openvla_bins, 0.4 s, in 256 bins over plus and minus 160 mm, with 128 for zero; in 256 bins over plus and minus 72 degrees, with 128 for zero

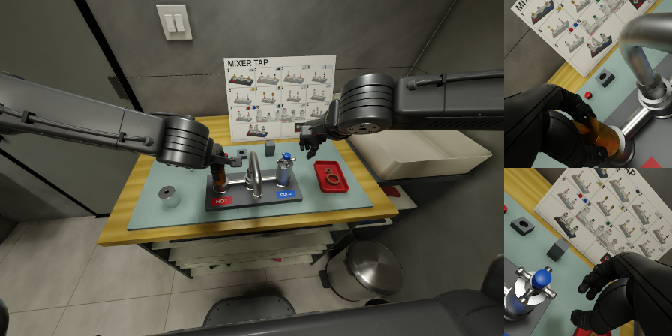R 147 -45 446, 0 67 74, -9 -74 67, 20, tips 13 23 105, 20 56 105, 5 56 105, -8 34 55, -18 33 50. L -91 10 455, 0 67 74, -1 74 -67, 31, tips 12 -17 105, 20 -60 105, 5 -61 105, -8 -33 55, -18 -33 50. Base. Head -6 48. Camera 445, 0 -67 -74

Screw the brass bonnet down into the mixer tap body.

128 128 128 128 128 128 64 128 128 128 128 128 128 128 128 128 128 128 128 128 128 128 128 128 128 127 177 182 46 128 121 126 127 130 128 128 130 127 128 128 128 128 128 128 128 128 128 128 128
